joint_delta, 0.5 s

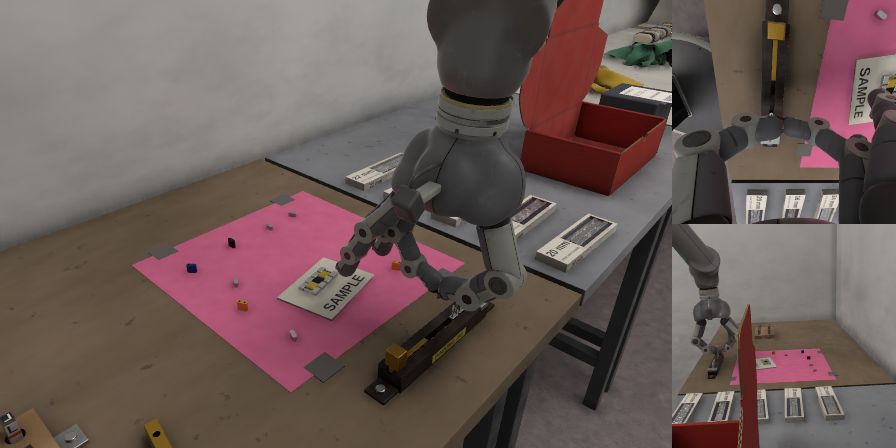R joints -25 20 -4 124 -10 39 18, 481 160 55, 6 0 -100, 99 -12 6, 0, tips 0 -13 157, 30 98 175, 0 8 160, -30 95 176. Torso joints 687. Base. Camera 316 577 379, 50 -71 -49, -82 -58 0

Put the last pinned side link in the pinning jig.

R483517496515507469547500t500504498i500501500m500493496r500500500 B500500500
